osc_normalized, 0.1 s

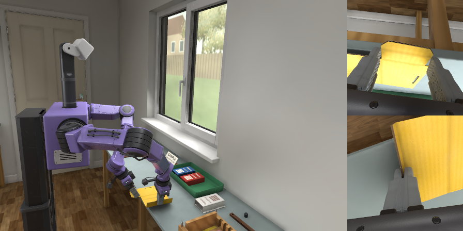R 458 -193 805, -1 20 -98, -4 98 20, 2. L 358 -49 797, 50 3 -87, -6 100 1, 69. Base. Camera 136 -1164 1486, 35 91 -22, 93 -35 4

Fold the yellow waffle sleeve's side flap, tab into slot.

[0.000, 0.010, -0.013, -0.117, -0.007, 0.000, 1.00, -0.003, 0.001, -0.017, 0.000, 0.000, 0.000, -0.40, 0.000, 0.000, 0.000]
